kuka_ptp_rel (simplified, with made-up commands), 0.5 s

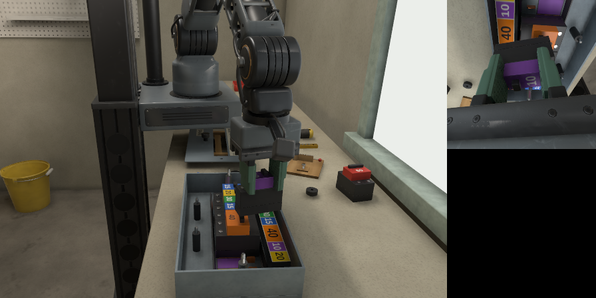R joints 85 51 76 0 54 -2, 104 -555 152, 0 0 -100, -99 -12 0, 37. Torso joints 577. Base. Camera -51 -1037 404, 17 91 -37, 98 -18 1

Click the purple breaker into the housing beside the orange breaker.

PTP_REL {A1 3.42, A2 3.72, A3 -7.16, A4 0.30, A5 3.17, A6 7.98}
GRIP(0.0)
